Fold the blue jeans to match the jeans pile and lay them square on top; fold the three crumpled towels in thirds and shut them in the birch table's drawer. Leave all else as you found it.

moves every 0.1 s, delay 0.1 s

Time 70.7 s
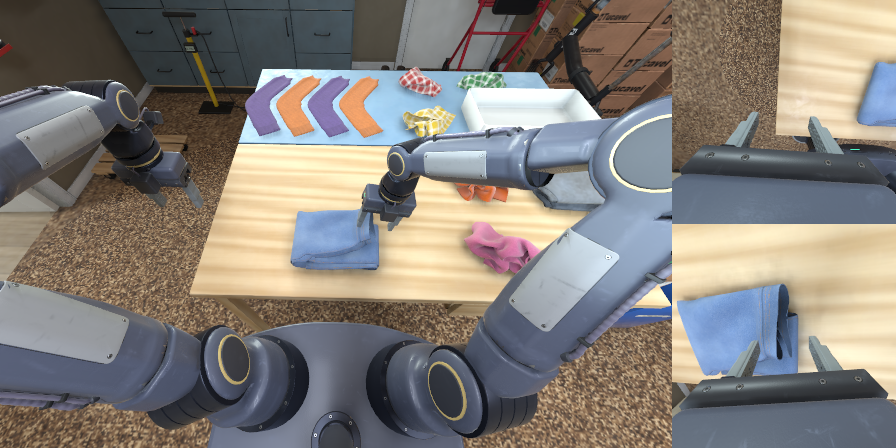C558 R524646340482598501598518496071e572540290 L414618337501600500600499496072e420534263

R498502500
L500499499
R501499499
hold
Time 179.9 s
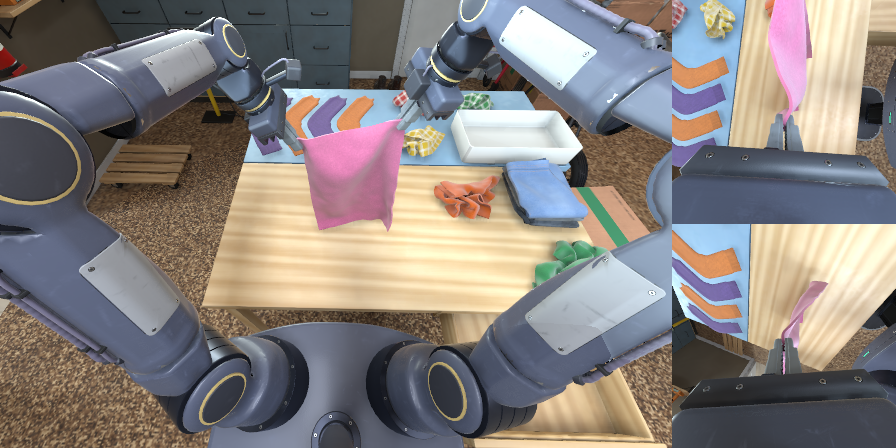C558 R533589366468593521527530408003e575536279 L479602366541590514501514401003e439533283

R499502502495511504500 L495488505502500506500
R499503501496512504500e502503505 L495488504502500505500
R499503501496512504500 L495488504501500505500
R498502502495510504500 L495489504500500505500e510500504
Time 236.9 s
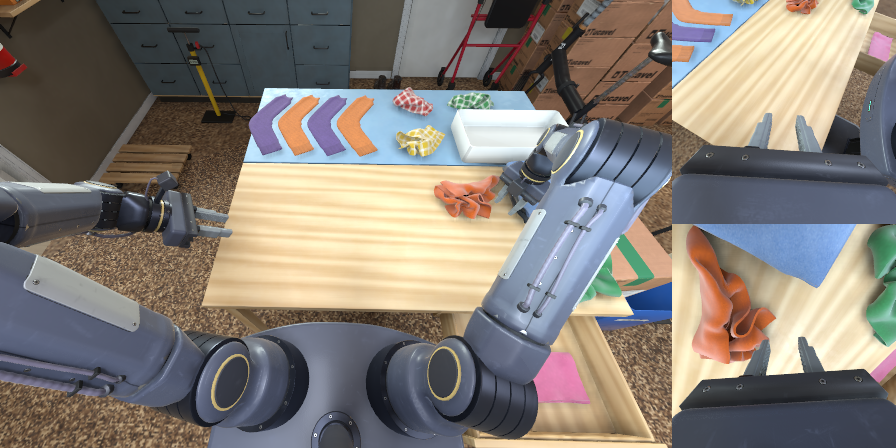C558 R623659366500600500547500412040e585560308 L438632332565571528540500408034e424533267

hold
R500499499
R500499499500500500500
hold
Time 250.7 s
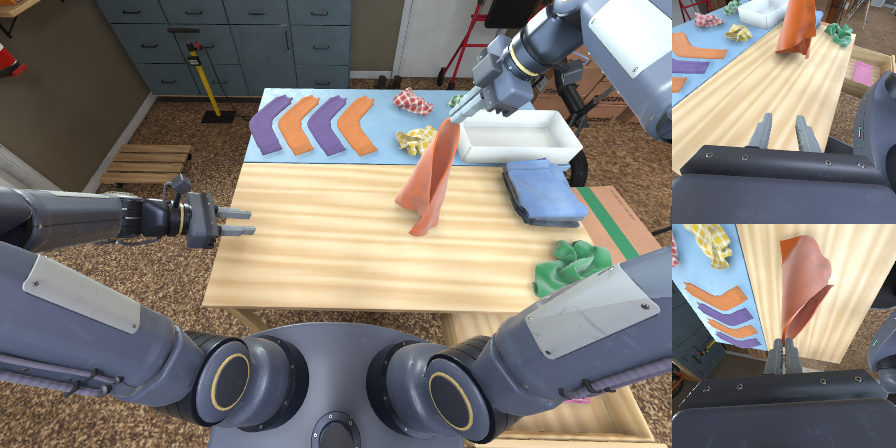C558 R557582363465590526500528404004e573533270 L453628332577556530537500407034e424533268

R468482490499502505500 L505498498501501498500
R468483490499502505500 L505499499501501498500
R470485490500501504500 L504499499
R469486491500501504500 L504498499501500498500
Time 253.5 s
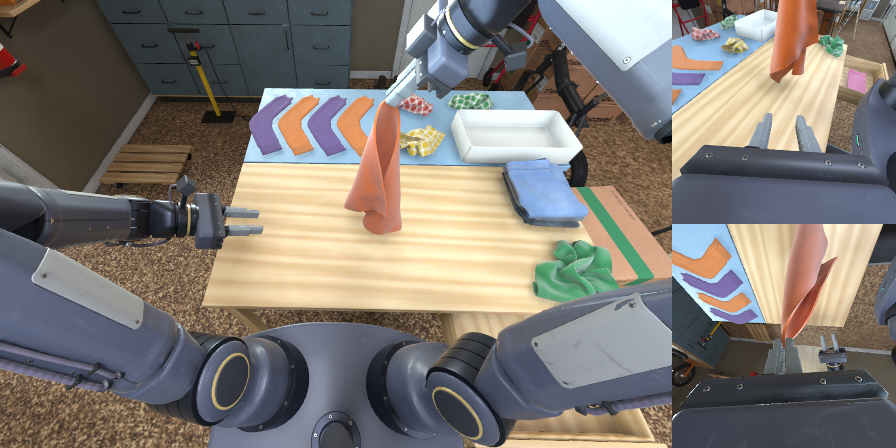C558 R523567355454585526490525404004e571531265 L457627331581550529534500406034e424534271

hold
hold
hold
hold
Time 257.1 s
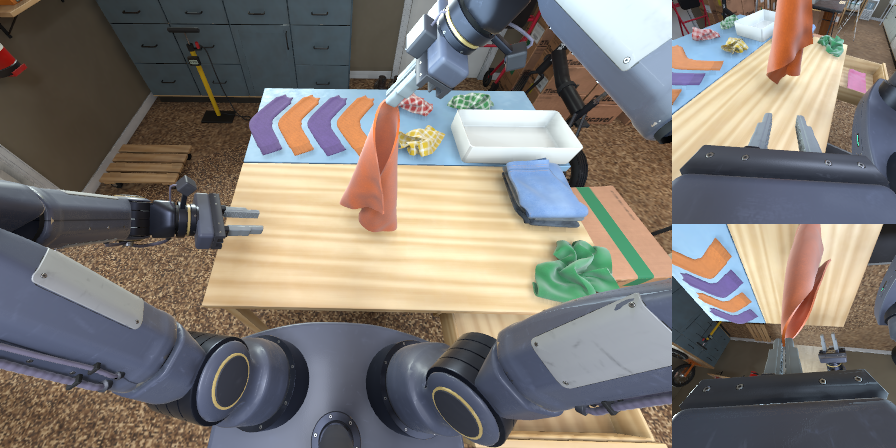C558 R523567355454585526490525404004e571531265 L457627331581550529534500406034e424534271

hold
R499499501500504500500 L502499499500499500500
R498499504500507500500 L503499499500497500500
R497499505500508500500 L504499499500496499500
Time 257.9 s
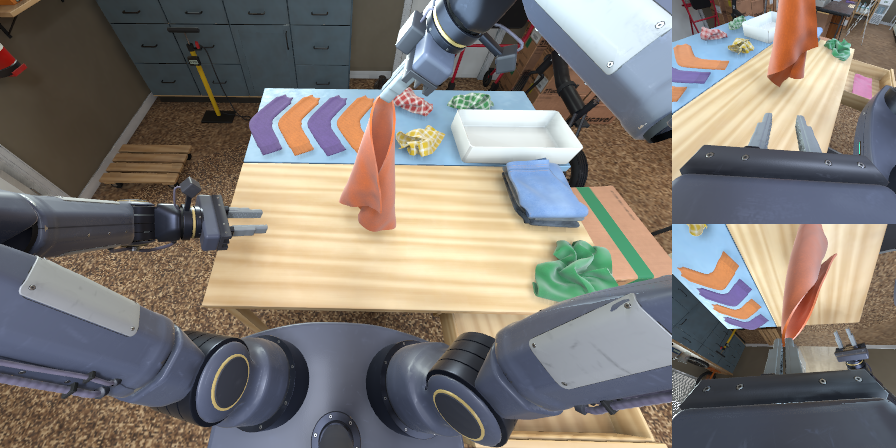C558 R522567358459585534475525407004e569531265 L460626332580550535540500408034e424533268

R497499505500510500500 L506499501500496500500
R498499505500510500500 L507498501500496500500
R498499505500510500500 L508499501500496500500
R498499505501510500500 L508499502500496500500
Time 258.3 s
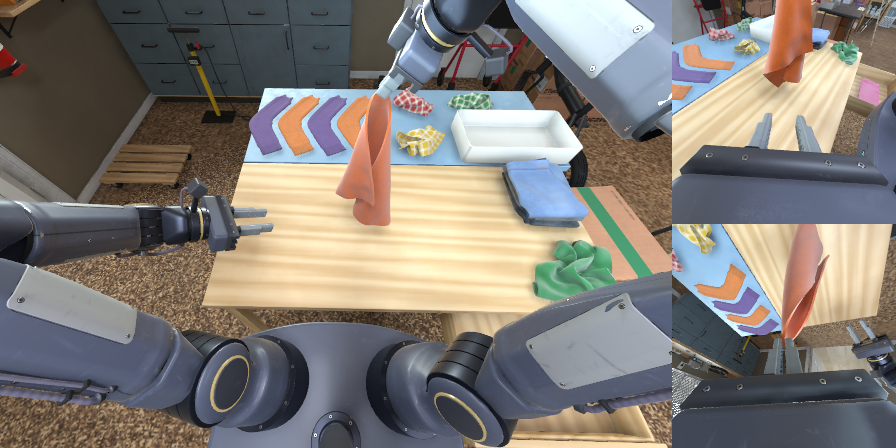C558 R520567361465585539461525411004e568531265 L463626332577549540546500411034e423533265

R498500505501510500500 L508499502500496500497
R498500505500511500500 L509499502501496500500
R498499505500511500500 L510498502501495499500
R498499504500511500500 L511499502500495499500
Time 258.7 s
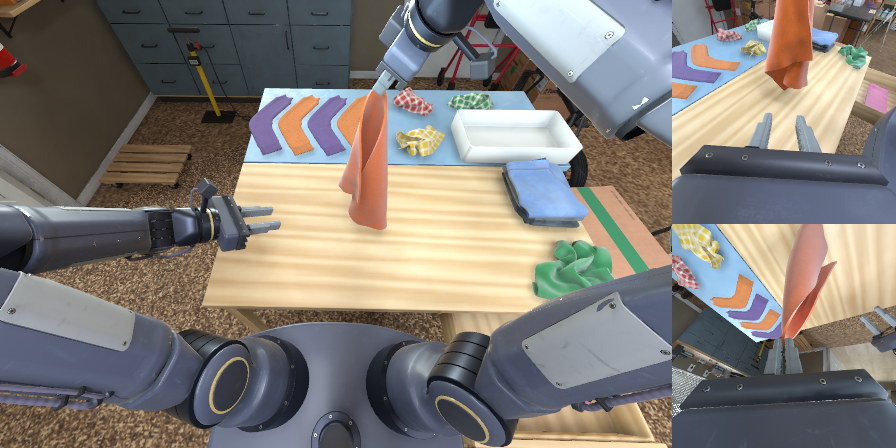C558 R519567364472585545447525419004e566530266 L466626334575549545551500414033e423533263

R499499504500511500500 L511499503500496500500
R499499504501511500500 L511499503500496500500
R499499503501511500500 L511499503501495500500
R499499502500511500500 L511499503501495500500
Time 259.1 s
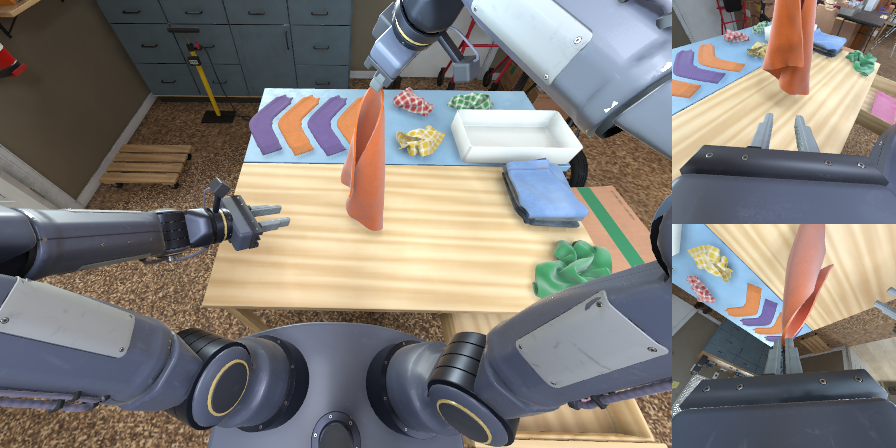C558 R519567366479585548435525428004e563530267 L471626335572549549556500417031e423533262

R500500503500511500500 L512499503500496500500
R500500502500511500500 L512499504500496500500
R500499502500511500500 L512499504500495499500
R500499501500511500500e488498500 L513499503501495499500
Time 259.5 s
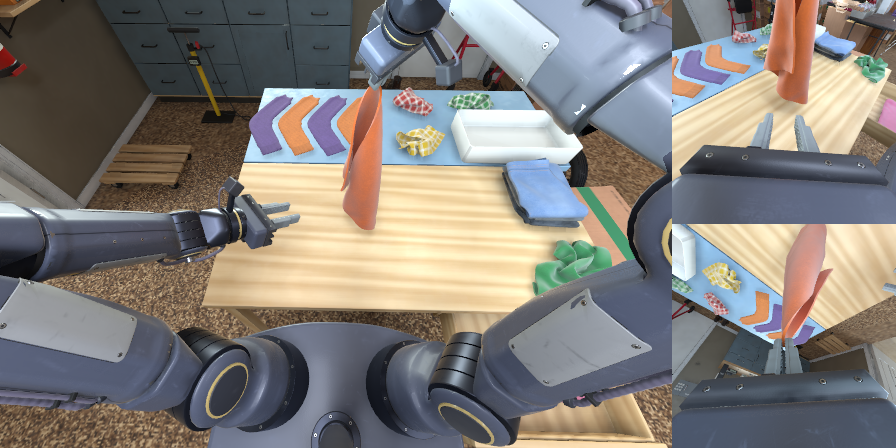C558 R518567368488585551423525441004e559530268 L476626338568548555563500422031e424533263

R500500501500511500495e483498498 L513499503501496500500
R500500501500510500500e475498495 L512499504500496500500
R501500501500510500500e466499492 L512499504500496500500
R501499500501511500500e463500491 L512499504500496500500
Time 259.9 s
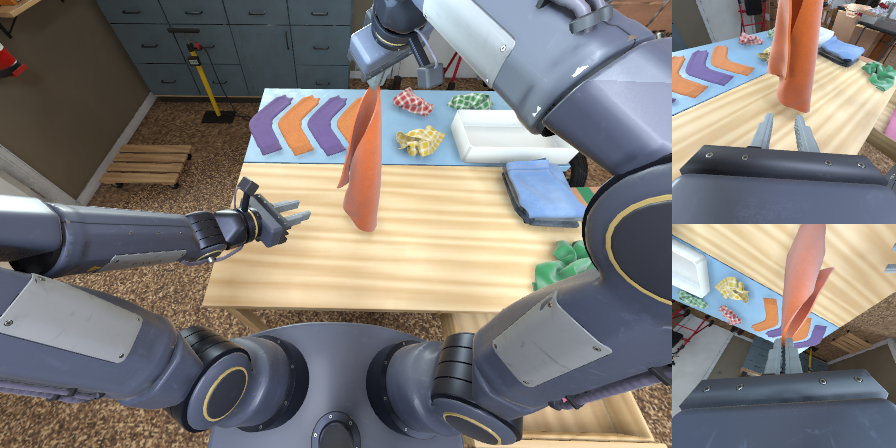C558 R518568369497585552414524455003e552529267 L482626340565548560568500427031e426532266

R501499499501510499500e465502493 L512499503501496499500
R501499499500510500500e465504495 L512499503501496499500
R502500500500510500500e466506497 L512500504500496500500
R502501500500509500500e470507498 L512500504500496500500e519497507
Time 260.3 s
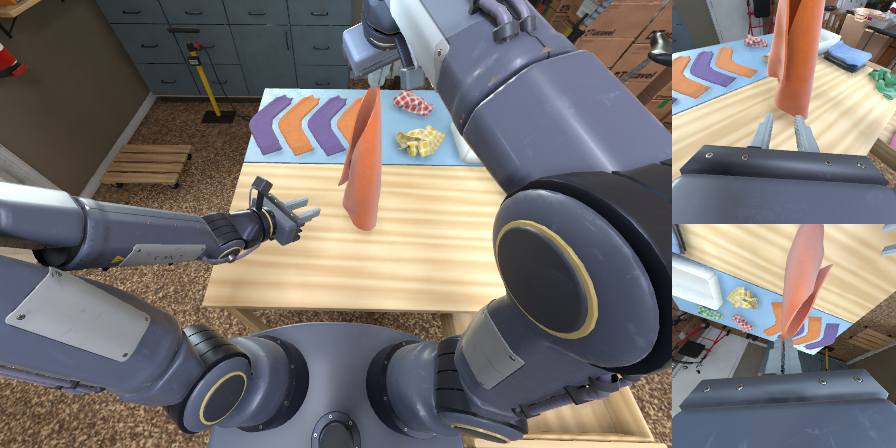C558 R519568369505585552408524469003e536530263 L487626342561547564572500431031e429532269

R502502499500507500500e475507498 L512500504501495500500e528495506
R502508498e481505497 L513503504501493499500e538495508
R501515498e485505496 L512506505502492499500e547497511
R501520499e485505496 L512508506502492499500e551500511
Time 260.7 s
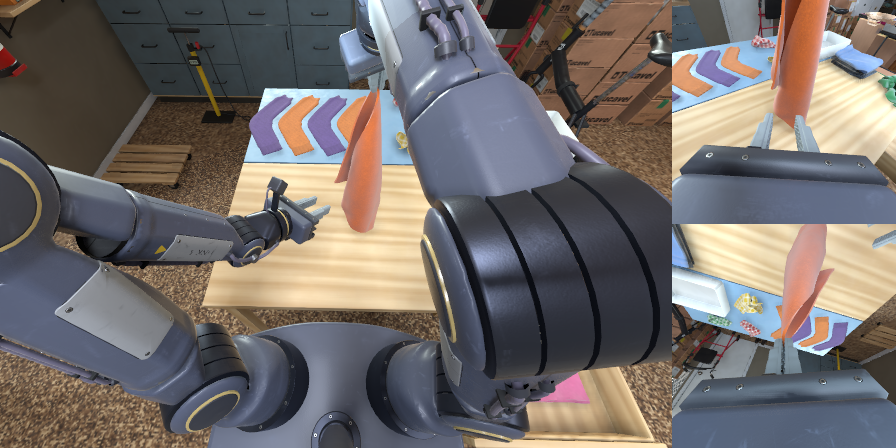C558 R519571369509585552406525476003e525533262 L493627344556546569578499437031e441530272

R501520499e486505497 L511508506502493499500e549503509
R500512498e491503498 L507504503501496499500e531503505
Le511501501
hold
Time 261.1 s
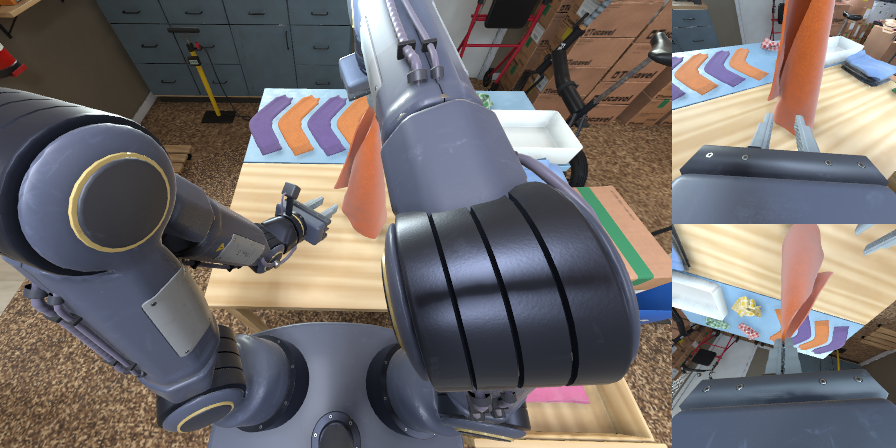C558 R519578369509585552406525476003e519535261 L496630346551544574583500444031e459531275

R500499499
L500500499
hold
hold
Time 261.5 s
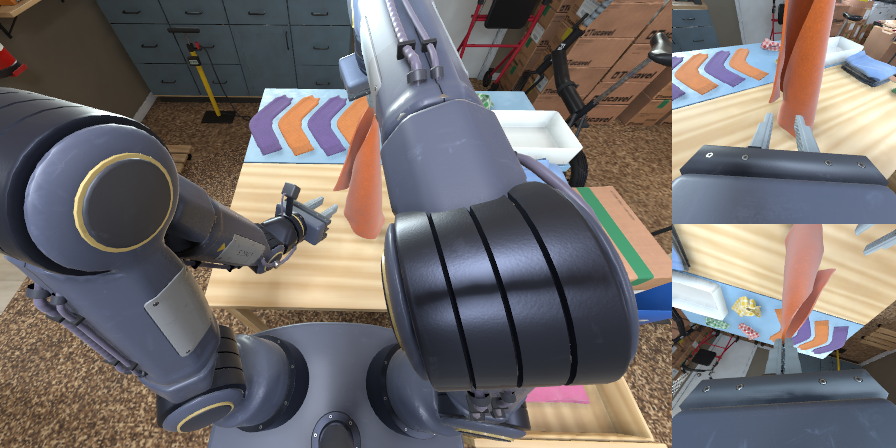C558 R519577369509585552406525476003e520535261 L496630346551544574583499444031e460531275

hold
hold
hold
hold
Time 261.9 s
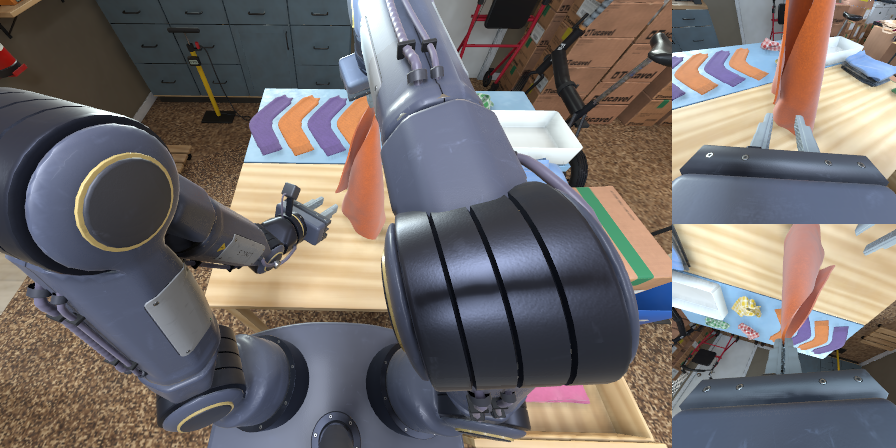C558 R519577369509585552406525476003e520535261 L496630346551544574583499444031e460531276

hold
hold
hold
hold
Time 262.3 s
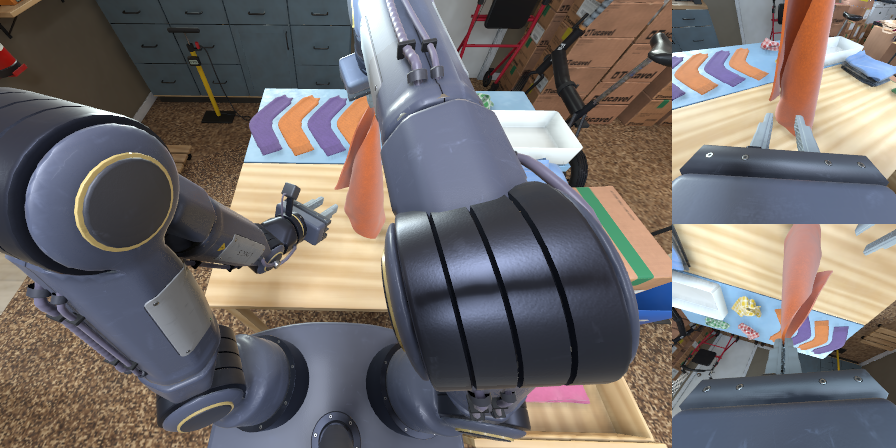C558 R519577369509585552406525476003e520535261 L496630346551544574583499444031e460531276

hold
hold
hold
hold
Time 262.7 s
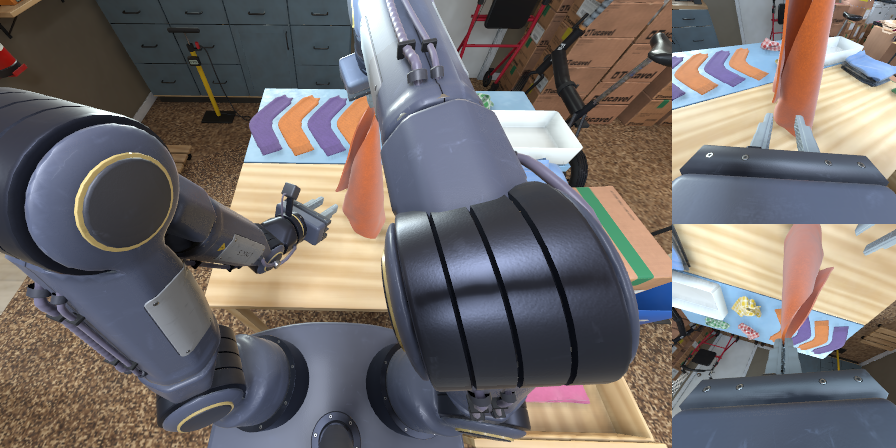C558 R519577369509585552406525476003e520535261 L496630346551544574583499444031e460531276

hold
hold
hold
hold
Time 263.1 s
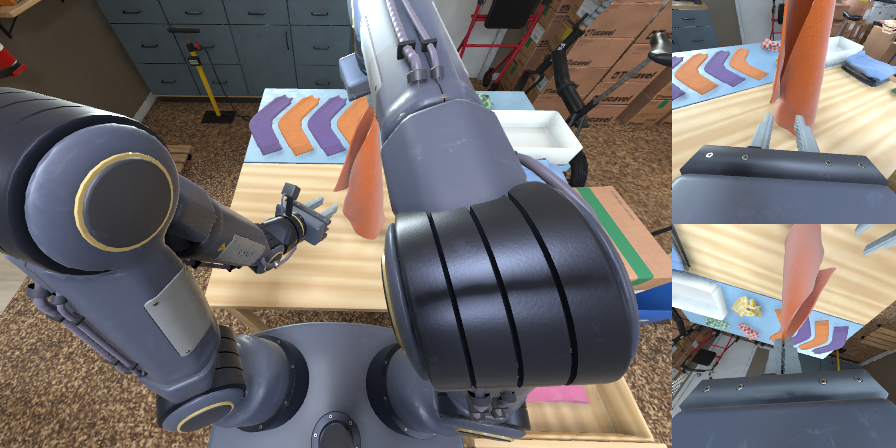C558 R519577369509585552406525476003e520535261 L496630346551544574583499444031e460531276

hold
hold
hold
hold
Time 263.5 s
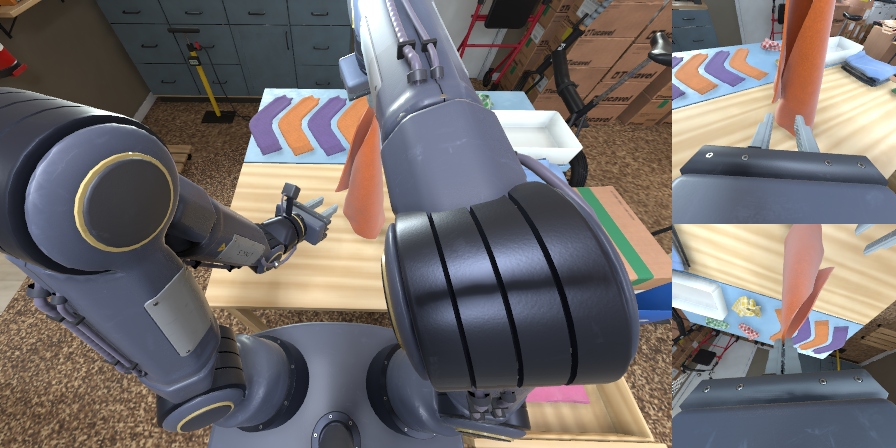C558 R519577369509585552406525476003e520535261 L496630346551544574583499444031e460531276

hold
hold
hold
hold
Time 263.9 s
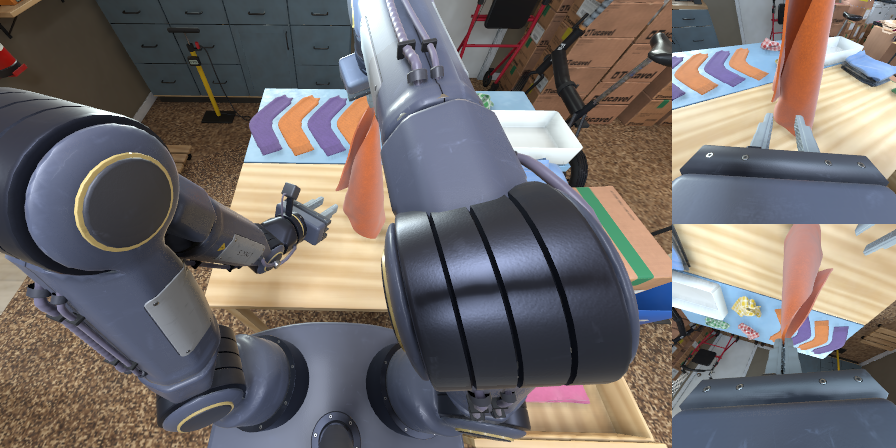C558 R519577369509585552406525476003e520535261 L496630346551544574583499444031e460531276

hold
L500499505
L499500511500502501497
L499501513500504501500e505503509
L500501513500504501500e511504508
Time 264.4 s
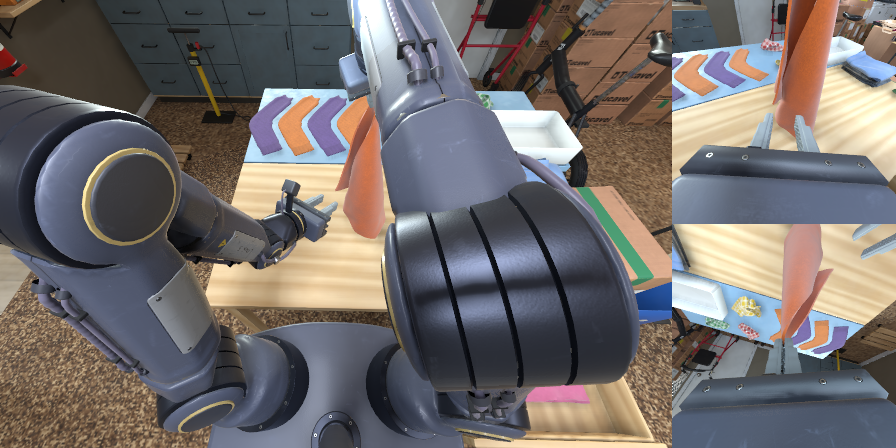C558 R519577369509585552406525476003e520535261 L496630349551544574582500443031e459531277

L501501513499503501500e512504508
L501502514499503501500e513505510
L502503514500504500500e515507511
L502503514500504500500e514507511
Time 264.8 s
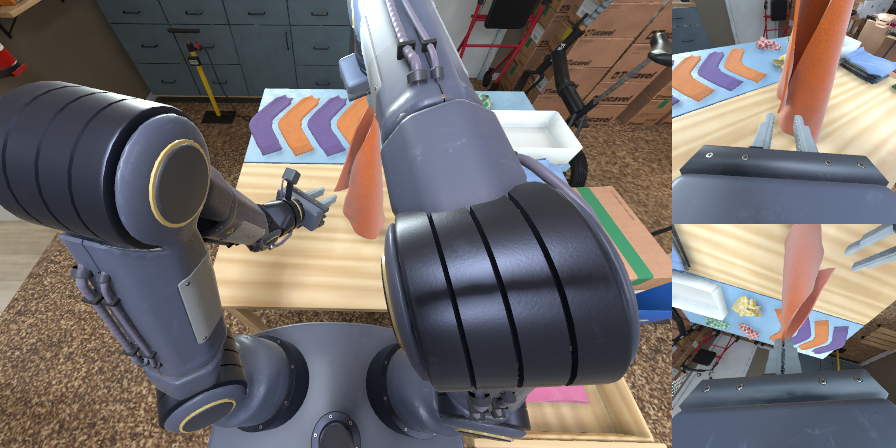C558 R519577369509585552406525476003e520535261 L496631355555546570579500438028e465533281

L502503513499504501500e509506512
L503503513499503501497e505505513
L504504511500502500497
L506505510500501500497
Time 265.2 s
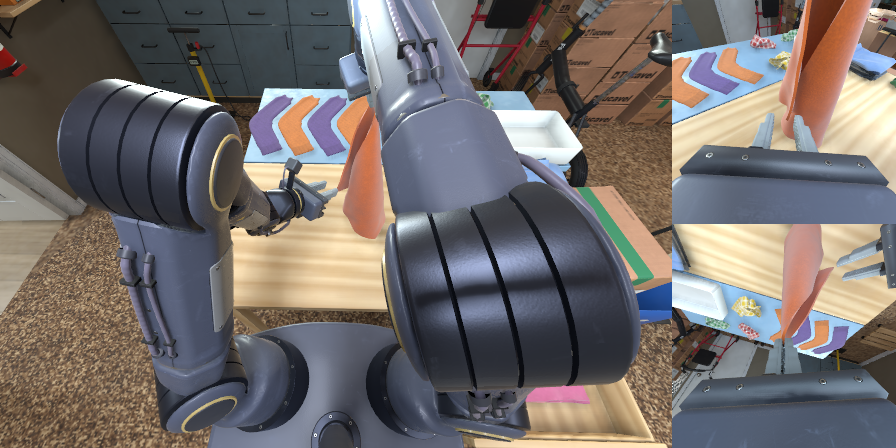C558 R519577369509585552406525476003e520535261 L497633362558547566575500434028e469536286

L508506509
L510506508500499500497
L510506507
L509506506
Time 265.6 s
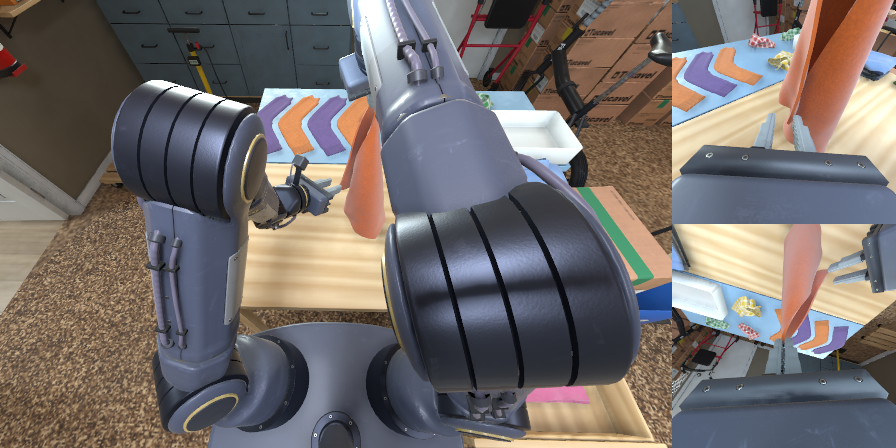C558 R519577369509585552406525476003e520535261 L500635366559547566575500433025e473539291

L505503503
hold
hold
hold
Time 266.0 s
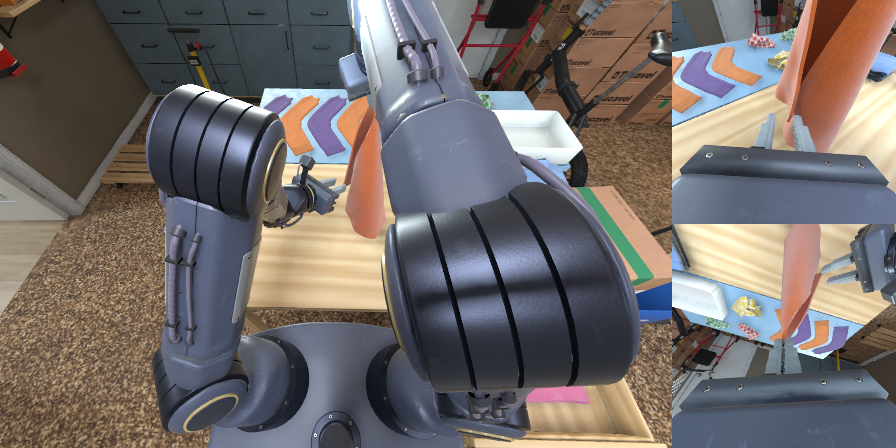C558 R519577369509585552406525476003e519535261 L503637368559547566575500434025e476541292

hold
hold
hold
L499499500
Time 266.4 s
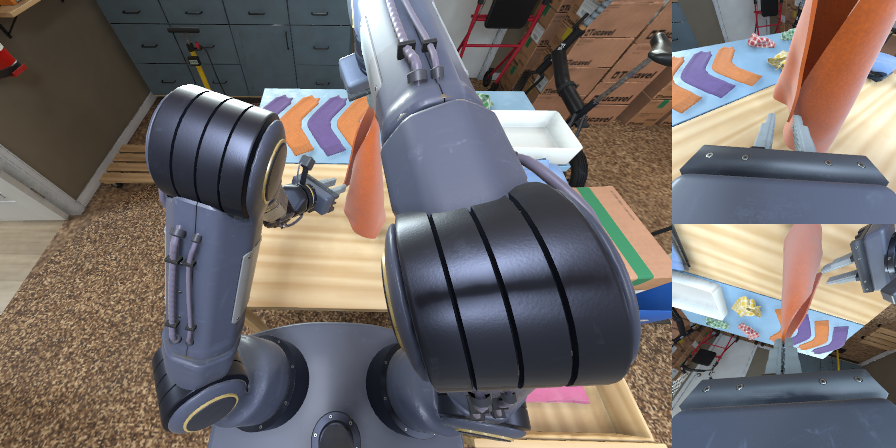C558 R519577369509585552406525476003e520535261 L503637368559547566575500434025e476541292

hold
L500499499
hold
hold
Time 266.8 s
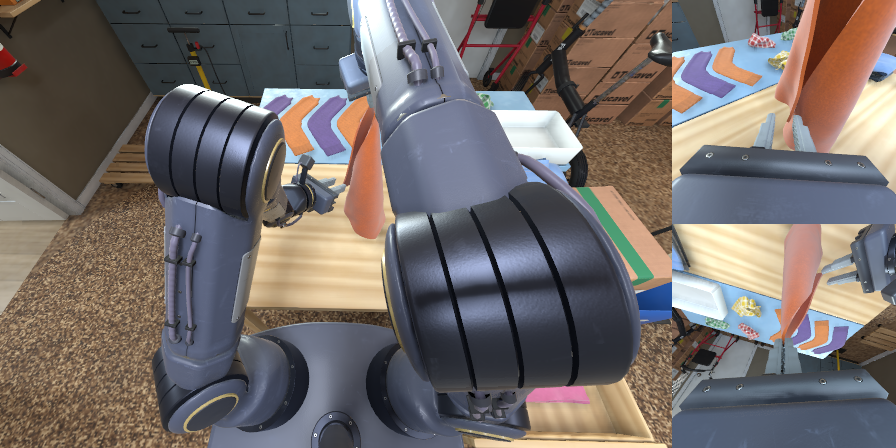C558 R519577369509585552406525476003e520535261 L502637368559547566575500434025e476541292

L500499499500500500475
hold
hold
hold
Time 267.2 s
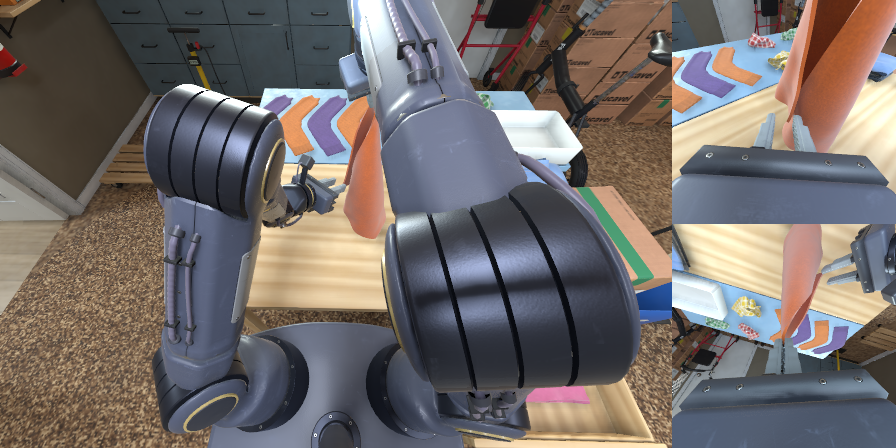C558 R519577369509585552406525476003e520535261 L502637368559547566575500434025e476541292

hold
hold
hold
hold
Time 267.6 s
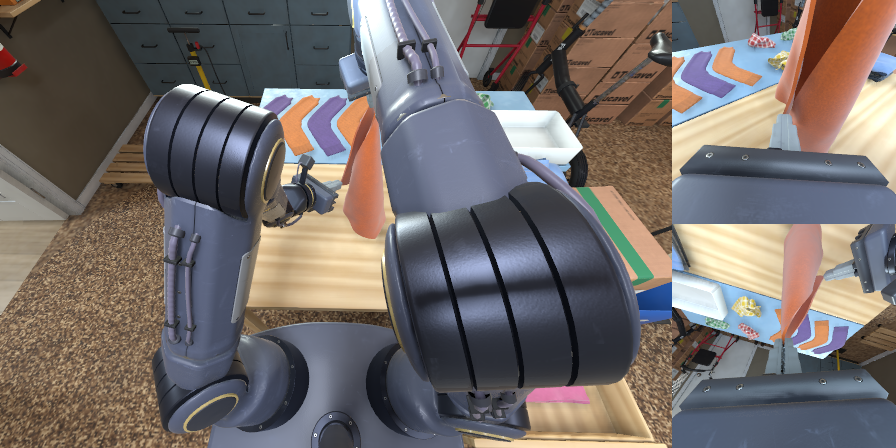C558 R519577369509585552406525476003e520535261 L502637368559547566575500434000e476541292

hold
hold
hold
hold
L498497495501500500510
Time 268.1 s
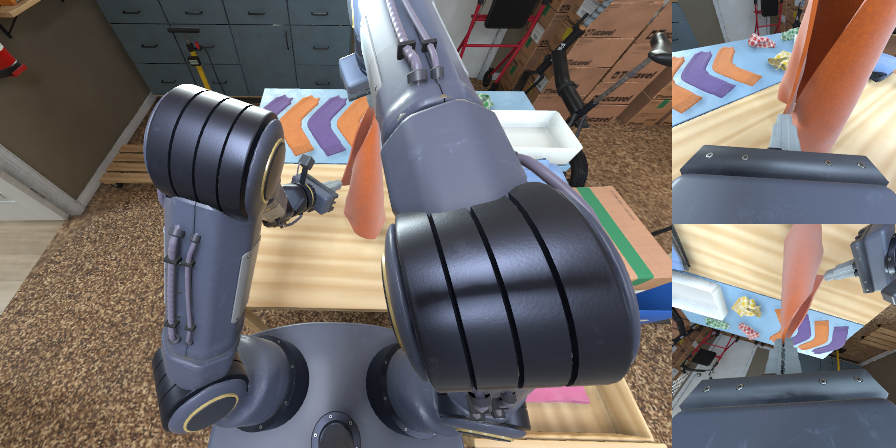C558 R519577369509585552406525476003e520535261 L502637368559547566575500434000e476541292

L496495491501501500516
L494494489
L494493489500500500525
L494493489
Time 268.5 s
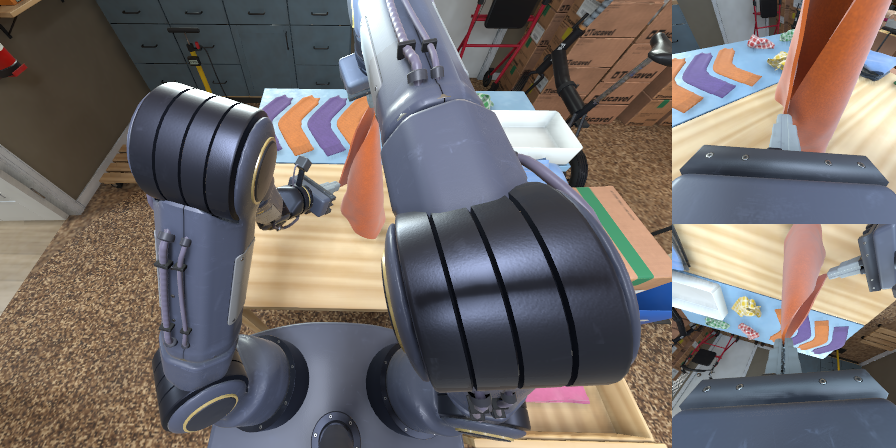C558 R519577369509585552406525476003e520535261 L501636366559546566574500433003e474539290

L494493489500500500515
L494494489
L496494490
L498496494
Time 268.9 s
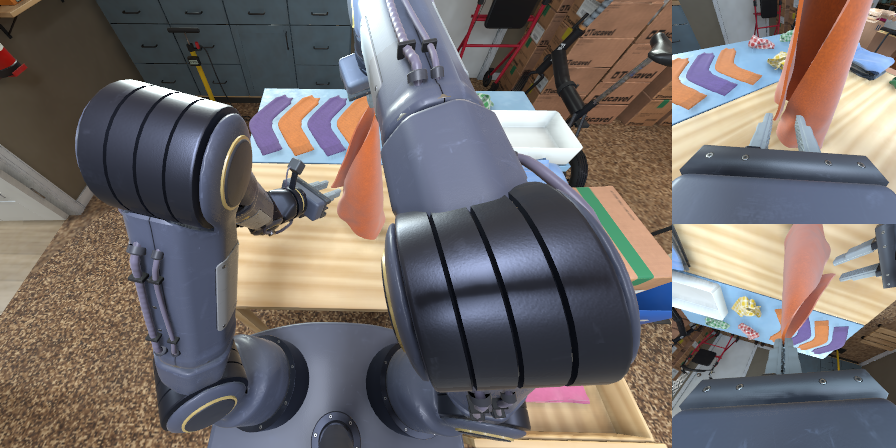C558 R519577369509585552406525476003e520535261 L498633361559547566575500433032e470536286

hold
hold
hold
hold
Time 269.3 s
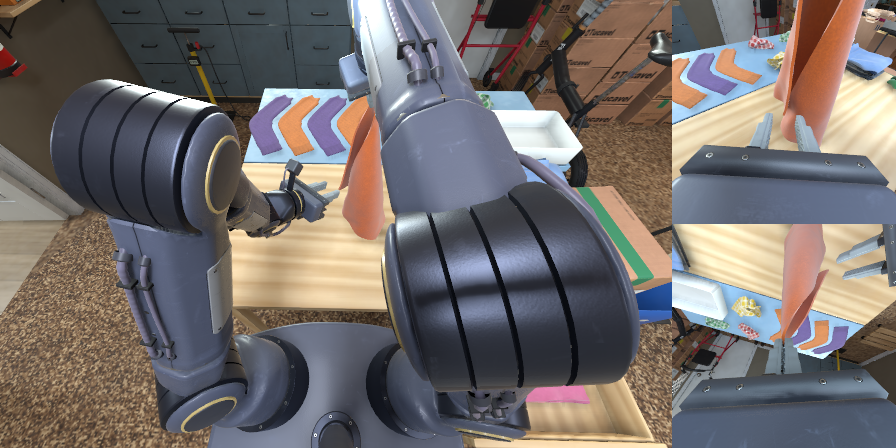C558 R519577369509585552406525476003e520535261 L497632360559547566574500433032e468535285

hold
hold
hold
hold
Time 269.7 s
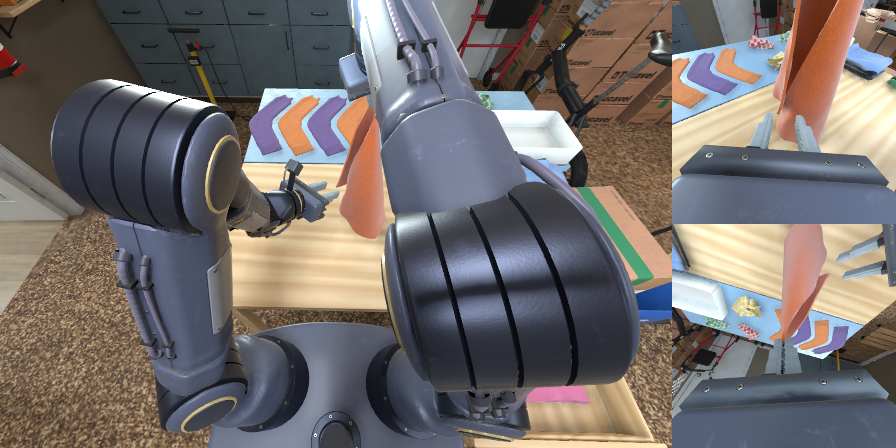C558 R519577369509585552406525476003e520535261 L497632360559547566574500433032e468535285

hold
hold
hold
hold
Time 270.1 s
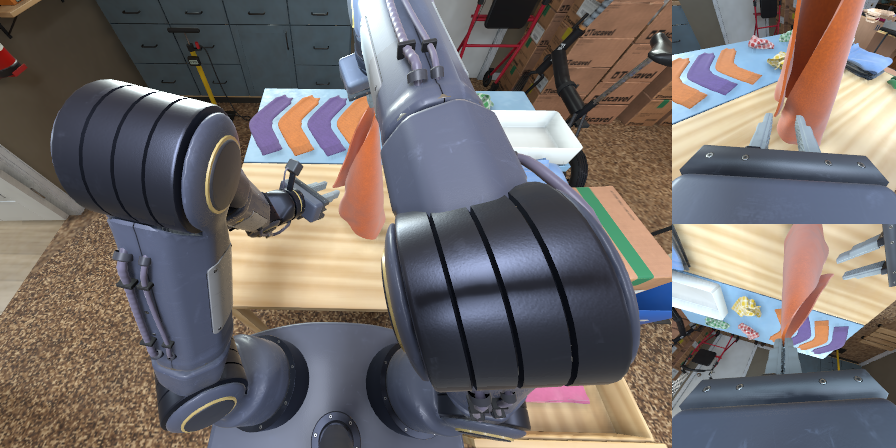C558 R519577369509585552406525476003e520535261 L497632360559547566574500433032e468535285

hold
hold
hold
hold
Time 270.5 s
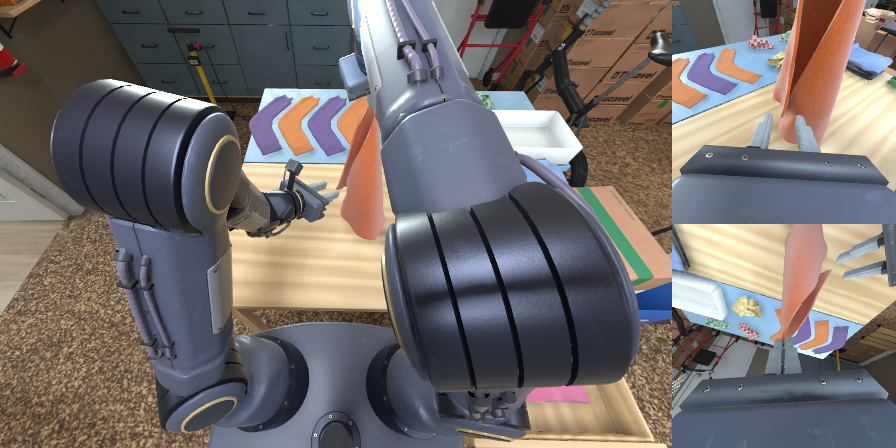C558 R519577369509585552406525476003e520535261 L497632360559547566574500433032e468535285

hold
hold
hold
hold
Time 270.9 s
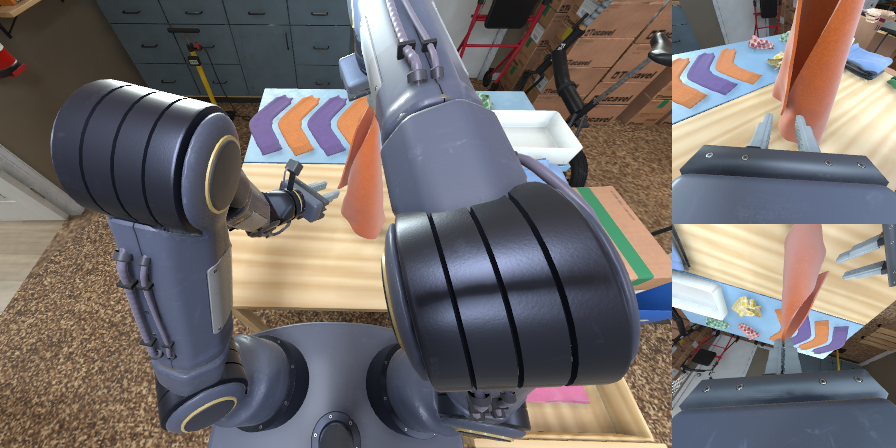C558 R519577369509585552406525476003e520535261 L497632360559547566574500433032e468535285

hold
hold
hold
L501501503501504500497
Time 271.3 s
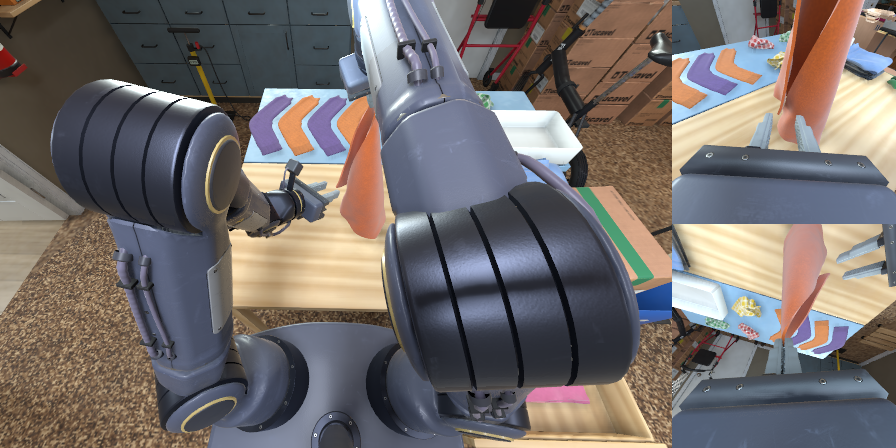C558 R519577369509585552406525476003e520535261 L497632360559547566574500433032e468535285

L501503506502508499500
L501505508502509497500
L502506508502510497500
L502505508502510497497
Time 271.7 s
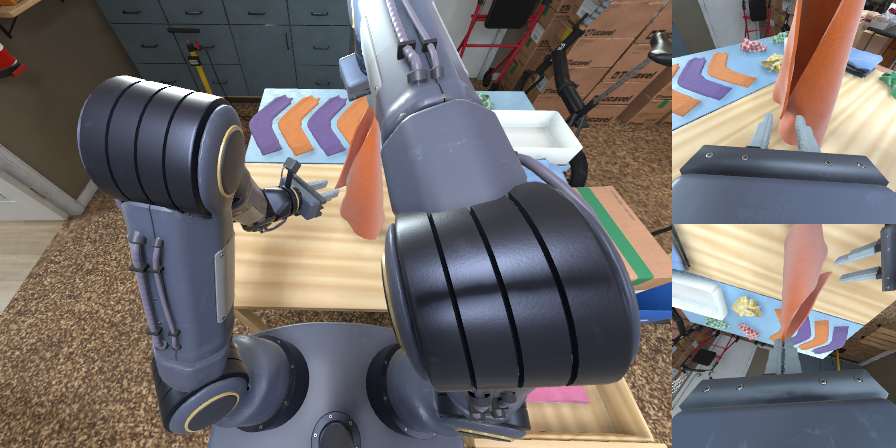C558 R519577369509585552406525476003e520535261 L498634362566544561568500427029e468538291

L502505507502510497495
L501505507502509497500
L501504506502508498500
L501502502501505499500
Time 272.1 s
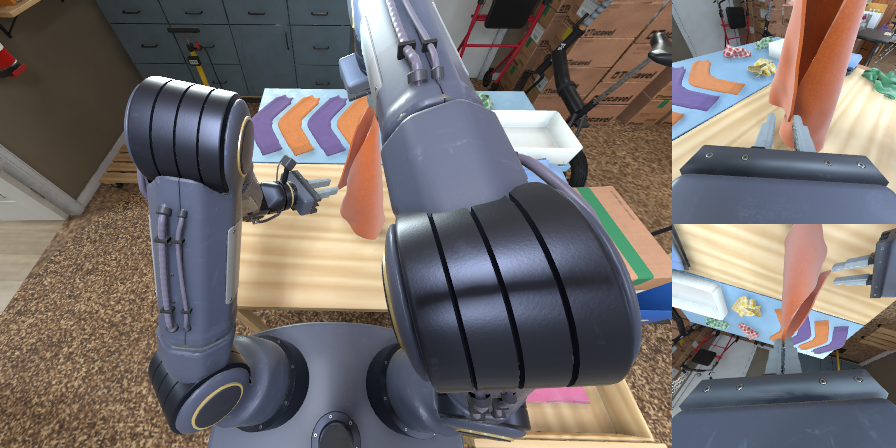C558 R519577369509585552406525476003e520535261 L498636366575540553558500418024e467544302

hold
L500499499
hold
hold
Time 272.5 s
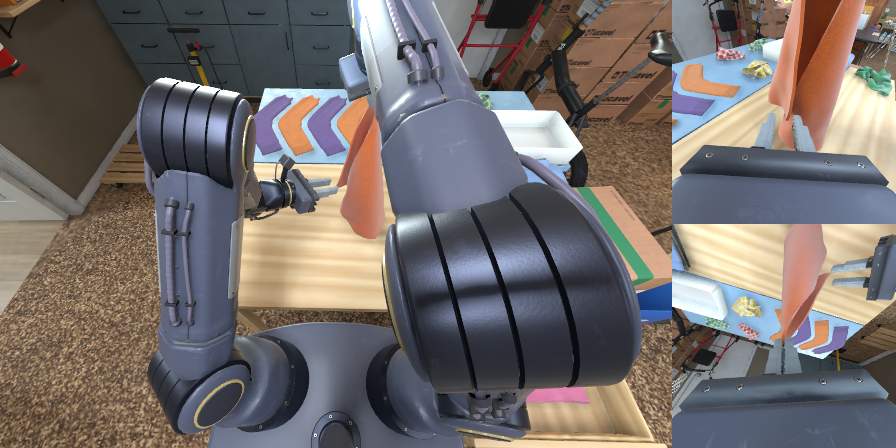C558 R519577369509585552406525476003e520535260 L499637367579538549553500415024e466545304

hold
hold
hold
hold
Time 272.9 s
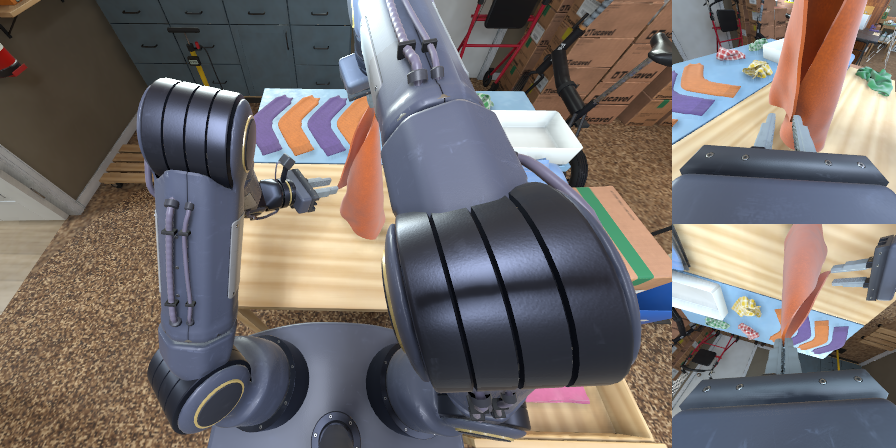C558 R519577369509585552406525476003e520535261 L499637367579538549553500415024e466545304

hold
hold
hold
hold
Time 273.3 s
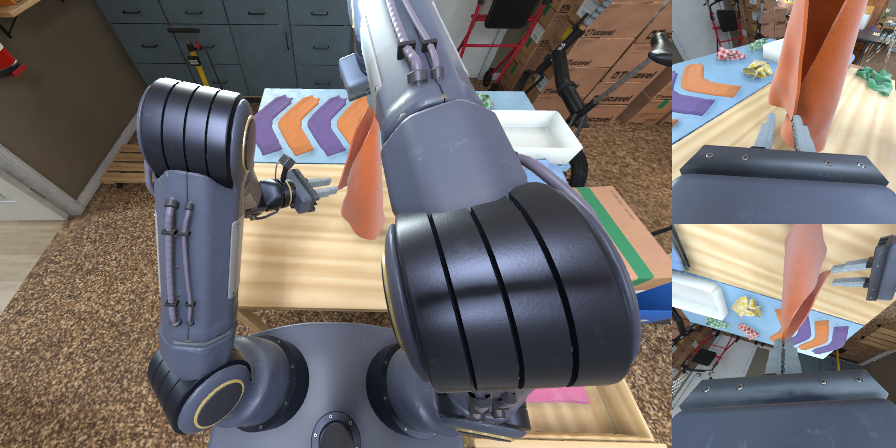C558 R519577369509585552406525476003e520535261 L499637367578538549553500415024e466545304

hold
hold
hold
hold
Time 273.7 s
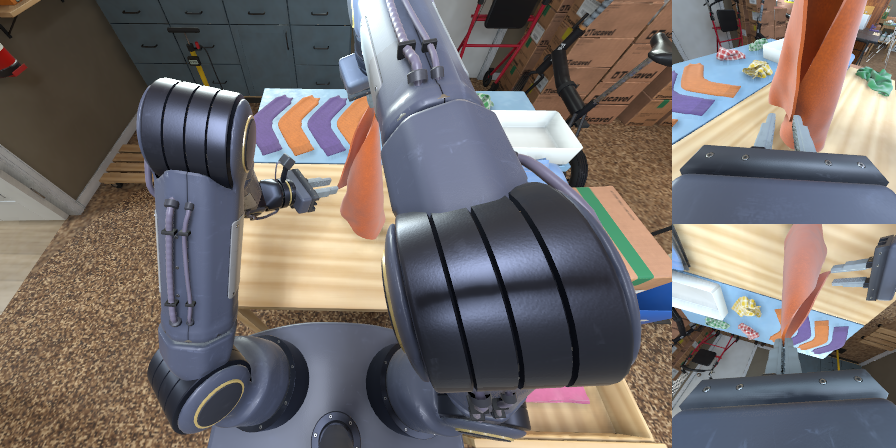C558 R519577369509585552406525476003e520535261 L499637367578538549553500415024e466545304

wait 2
L502499497
L504500495
L503500495
hold
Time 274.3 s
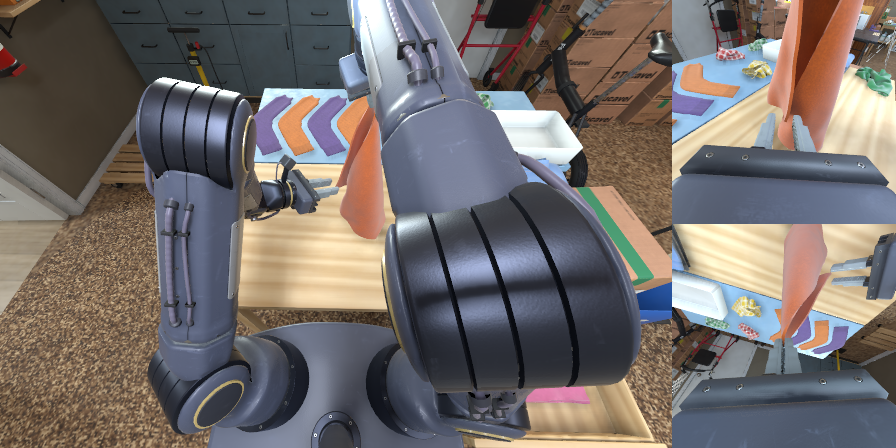C558 R519577369509585552406525476003e520535261 L499637366578538549553500415024e467545303

hold
hold
L504501501
L507502503
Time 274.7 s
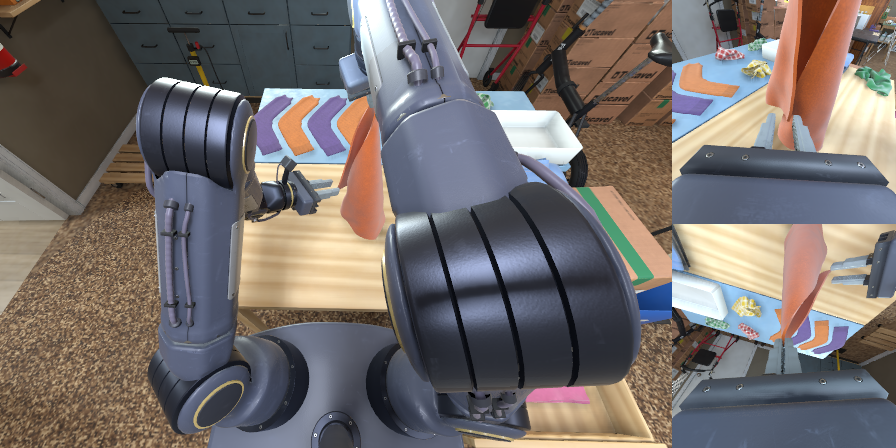C558 R519577369509585552406525476003e520535261 L499637366578538549553500415024e467545303

L508503504
L507503504
L507503504
L507503504
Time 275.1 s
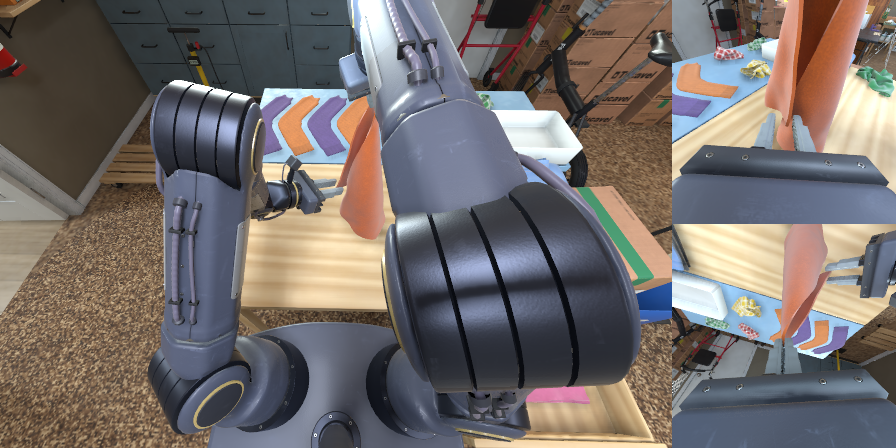C558 R519577369509585552406525476003e520535261 L502638368578538549553500415024e469547305

hold
hold
hold
hold
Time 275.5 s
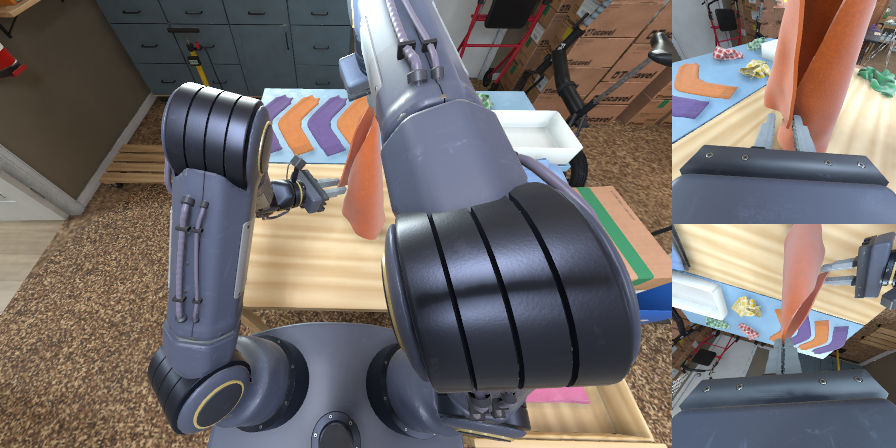C558 R519577369509585552406525476003e520535260 L504640369578538549553500415024e470548306

hold
hold
hold
hold
